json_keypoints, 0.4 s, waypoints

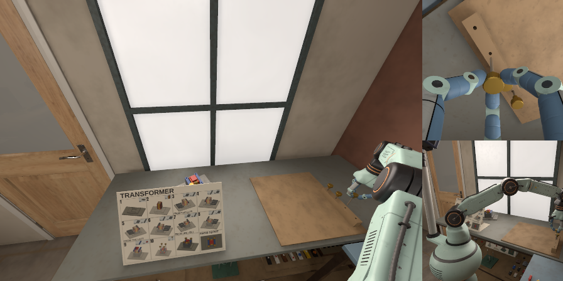R 396 -544 154, 0 1 -100, 86 51 0, 19, tips 0 -17 146, 16 9 146, -14 8 146. Base. Camera 57 198 734, 84 -11 -53, -13 -99 0
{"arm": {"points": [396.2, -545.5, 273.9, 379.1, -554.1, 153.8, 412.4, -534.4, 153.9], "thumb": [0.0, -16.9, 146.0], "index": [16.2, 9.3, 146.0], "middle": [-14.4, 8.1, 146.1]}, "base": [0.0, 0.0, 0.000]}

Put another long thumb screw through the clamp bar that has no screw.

{"arm": {"points": [414.3, -487.0, 299.1, 404.5, -493.3, 179.0, 423.3, -478.5, 179.1], "thumb": [0.0, -0.9, 137.8], "index": [-4.1, -2.8, 133.6], "middle": [5.5, -3.7, 133.3]}, "base": [0.0, -0.1, 0.000]}
